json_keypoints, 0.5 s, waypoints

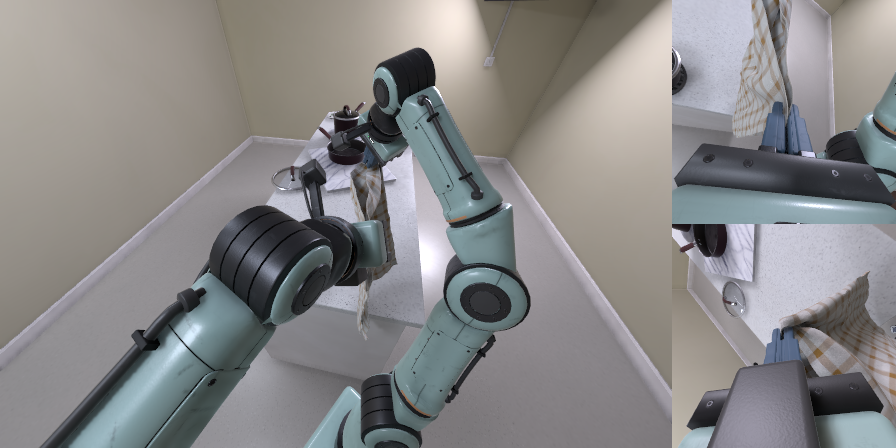R 269 -476 1367, 41 -41 -81, -85 14 -50, 2. L 130 -279 1355, 11 -78 -61, -81 -42 40, 7. Camera 10 -61 1623, 48 -54 -69, -75 -67 0
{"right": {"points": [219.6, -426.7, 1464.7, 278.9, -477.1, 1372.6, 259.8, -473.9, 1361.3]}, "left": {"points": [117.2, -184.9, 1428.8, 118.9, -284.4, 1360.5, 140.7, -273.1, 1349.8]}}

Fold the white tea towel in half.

{"right": {"points": [219.5, -427.0, 1465.0, 277.9, -477.3, 1372.5, 260.8, -474.5, 1362.4]}, "left": {"points": [117.3, -185.7, 1429.9, 119.8, -284.7, 1361.0, 140.6, -273.9, 1350.9]}}
